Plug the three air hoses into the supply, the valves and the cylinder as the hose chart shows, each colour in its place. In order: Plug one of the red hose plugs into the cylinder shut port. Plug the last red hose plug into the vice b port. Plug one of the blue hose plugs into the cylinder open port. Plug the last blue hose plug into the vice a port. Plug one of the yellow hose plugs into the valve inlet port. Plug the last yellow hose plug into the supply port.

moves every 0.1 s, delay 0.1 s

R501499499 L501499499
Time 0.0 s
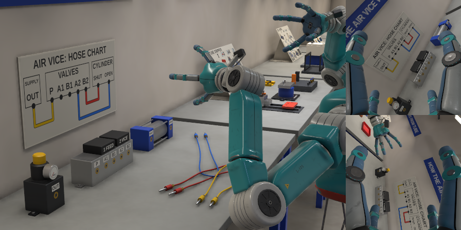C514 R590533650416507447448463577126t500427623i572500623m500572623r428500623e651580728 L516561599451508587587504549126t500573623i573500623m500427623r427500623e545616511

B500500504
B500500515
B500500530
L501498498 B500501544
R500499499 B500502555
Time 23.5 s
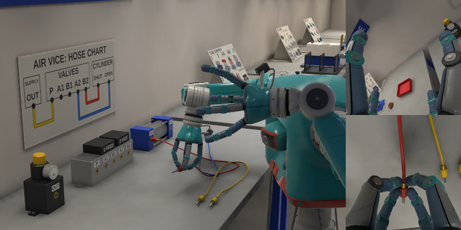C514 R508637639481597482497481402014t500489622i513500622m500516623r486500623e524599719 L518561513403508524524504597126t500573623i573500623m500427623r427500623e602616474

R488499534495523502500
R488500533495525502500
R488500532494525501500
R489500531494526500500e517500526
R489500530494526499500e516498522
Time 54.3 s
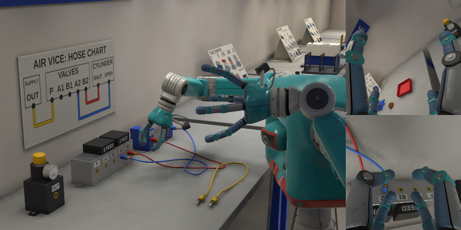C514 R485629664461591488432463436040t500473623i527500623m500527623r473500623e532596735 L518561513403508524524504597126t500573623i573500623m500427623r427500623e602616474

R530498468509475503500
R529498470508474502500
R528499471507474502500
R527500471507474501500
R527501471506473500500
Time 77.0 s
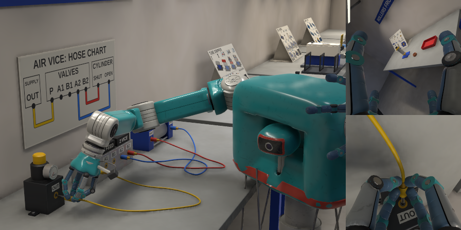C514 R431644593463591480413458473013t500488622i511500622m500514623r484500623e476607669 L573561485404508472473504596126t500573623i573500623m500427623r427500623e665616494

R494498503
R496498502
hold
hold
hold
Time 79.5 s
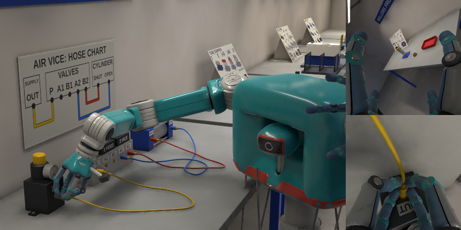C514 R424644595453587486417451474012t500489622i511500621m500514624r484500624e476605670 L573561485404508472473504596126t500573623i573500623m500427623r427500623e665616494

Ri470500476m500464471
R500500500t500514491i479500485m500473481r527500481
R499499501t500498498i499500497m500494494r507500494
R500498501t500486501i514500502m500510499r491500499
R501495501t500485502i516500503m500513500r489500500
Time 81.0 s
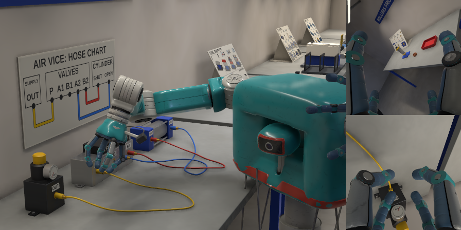C514 R455616581468590470413460472040t500473623i527500623m500526623r473500623e475596664 L573561485404508472473504596126t500573623i573500623m500427623r427500623e665616494

R511492494
R504497498
hold
hold
hold
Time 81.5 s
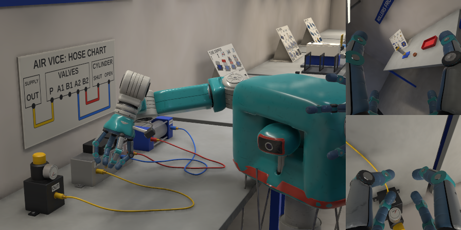C514 R458614579469590468413460472040t500473623i527500623m500526623r473500623e475596662 L573561485404508472473504596126t500573623i573500623m500427623r427500623e665616494

hold
hold
hold
hold
hold
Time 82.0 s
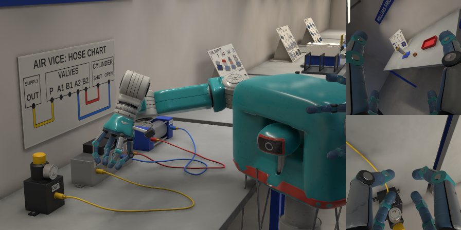C514 R458614579469590468413460472040t500473623i527500623m500526623r473500623e475596662 L573561485404508472473504596126t500573623i573500623m500427623r427500623e665616494

done
